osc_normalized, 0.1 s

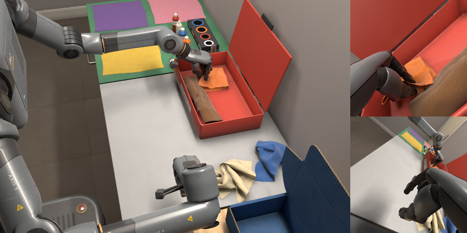R 485 -298 108, 2 8 -100, 13 99 8, 20, tips 17 21 124, 26 71 125, 6 44 75, -13 41 66. L 735 204 30, 22 -4 -97, -96 18 -22, 0, tips 14 -33 124, 24 -48 124, 6 -45 64, -14 -43 56. Base. Camera 300 -844 971, 20 67 -72, 96 -28 1

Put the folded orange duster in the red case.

[0.000, 0.000, 0.000, 0.000, 0.000, 0.000, 0.59, 0.000, 0.000, 0.000, 0.000, 0.000, 0.000, 0.000, 0.000, 0.000, 0.000, 0.000, 0.000, 0.014, -0.006, -0.002, 0.000, 0.000, 0.000, 1.00, 0.000, 0.000, 0.000, 0.000, 0.000, 0.000, 0.000, 0.000, 0.000, 0.000, 0.000, 0.000, 0.000, 0.000, 0.000]
